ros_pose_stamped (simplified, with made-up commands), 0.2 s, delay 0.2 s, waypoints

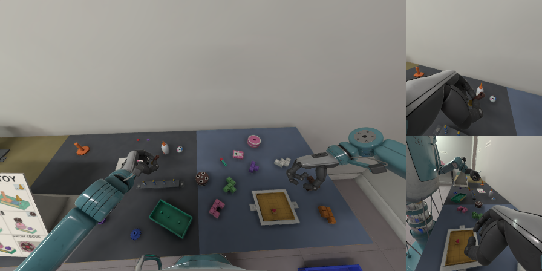R 341 -320 124, -52 24 -82, 43 91 0, 5, tips 18 32 106, 18 61 108, 6 43 74. L 430 172 143, 45 -57 -68, -79 -62 -1, 0, tips 18 -35 106, 19 -56 108, 7 -44 69. Base. Head 0 48. Camera 140 0 604, 67 0 -74, 0 -100 0
right_pose: {position: {x: 0.3409, y: -0.3197, z: 0.1240}, orientation: {x: -0.208, y: -0.931, z: -0.066, w: 0.294}}
right_gripper: {position: 0.0053}
right_thumb: {thumb_x: 0.0176, thumb_y: 0.0321, thumb_z: 0.1065}
right_index: {index_x: 0.0182, index_y: 0.0614, index_z: 0.1075}
right_middle: {middle_x: 0.0064, middle_y: 0.0433, middle_z: 0.0741}
left_pose: {position: {x: 0.4302, y: 0.1721, z: 0.1427}, orientation: {x: 0.824, y: -0.403, z: 0.360, w: 0.172}}
left_gripper: {position: 0.0000}
left_thumb: {thumb_x: 0.0178, thumb_y: -0.0351, thumb_z: 0.1062}
left_index: {index_x: 0.0186, index_y: -0.0558, index_z: 0.1078}
left_middle: {middle_x: 0.0066, middle_y: -0.0436, middle_z: 0.0693}
base: {forward: 0.0000, left: 0.0000, turn_left: 0.000}
head: {pan: 0.000, tilt: 0.838}

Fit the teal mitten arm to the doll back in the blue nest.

right_pose: {position: {x: 0.3406, y: -0.3198, z: 0.1240}, orientation: {x: -0.208, y: -0.931, z: -0.067, w: 0.293}}
right_gripper: {position: 0.0050}
right_thumb: {thumb_x: 0.0176, thumb_y: 0.0323, thumb_z: 0.1064}
right_index: {index_x: 0.0176, index_y: 0.0606, index_z: 0.1067}
right_middle: {middle_x: 0.0064, middle_y: 0.0435, middle_z: 0.0735}
left_pose: {position: {x: 0.4300, y: 0.1720, z: 0.1428}, orientation: {x: 0.824, y: -0.403, z: 0.360, w: 0.172}}
left_thumb: {thumb_x: 0.0178, thumb_y: -0.0366, thumb_z: 0.1057}
left_index: {index_x: 0.0189, index_y: -0.0538, index_z: 0.1066}
left_middle: {middle_x: 0.0066, middle_y: -0.0435, middle_z: 0.0700}
base: {forward: 0.0006, left: -0.0014, turn_left: 0.015}
head: {pan: 0.001, tilt: 0.838}
